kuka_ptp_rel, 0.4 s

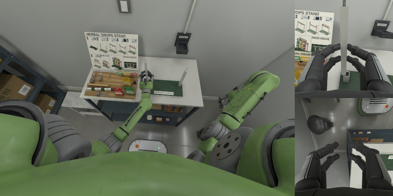R joints 40 -16 75 52 123 144 -7, 398 -466 155, 0 0 -100, 0 100 0, 24, tips 18 -20 147, 18 20 147, -18 20 147, -18 -20 147. L joints -30 -17 31 71 77 39 -1, 611 47 150, 100 5 -6, 6 -100 5, 9, tips 19 12 145, 18 -13 145, -18 -12 146, -18 13 146. Torso joints 803. Base. Head 4 63. Camera 95 3 789, 44 3 -90, 7 -100 0

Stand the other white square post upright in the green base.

R: PTP_REL {A1 0.05, A2 -0.22, A3 0.17, A4 0.12, A5 -0.03, A6 0.07, A7 -0.09}
R: GRIP(24.9)
L: PTP_REL {A1 -0.11, A2 3.99, A3 -4.99, A4 -1.45, A5 -9.65, A6 -1.76, A7 7.86}
L: GRIP(0.0)
